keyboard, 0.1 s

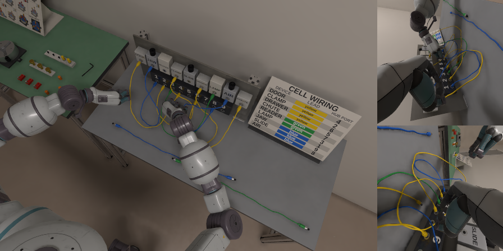R -50 1147 651, 40 61 68, -88 5 47, 5, tips 24 40 133, 26 77 135, 9 54 89. L -330 1070 679, 26 61 75, -96 7 27, 6, tips 24 -39 133, 27 -77 135, 9 -54 92. Base. Camera 1279, 0 91 42, 100 0 0

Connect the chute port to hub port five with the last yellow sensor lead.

R> a2 r9 s20 e1 j2
